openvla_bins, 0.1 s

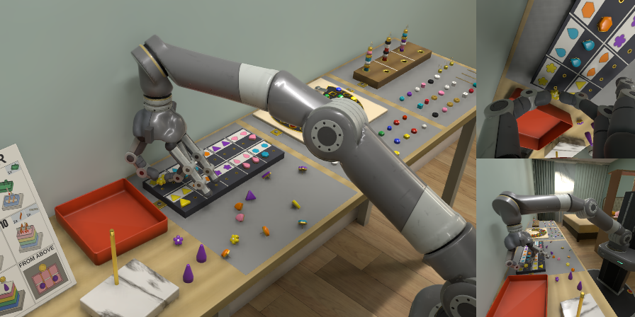R -170 46 1434, -1 88 47, 97 13 -22, 12, tips 0 -19 158, 30 113 166, 0 16 160, -30 113 166. Base. Camera 939, 5 -80 -59

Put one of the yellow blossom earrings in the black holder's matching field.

128 129 128 127 129 128 0 128 128 128 128 128 128 128 128 128 128 128 128 128 128 128
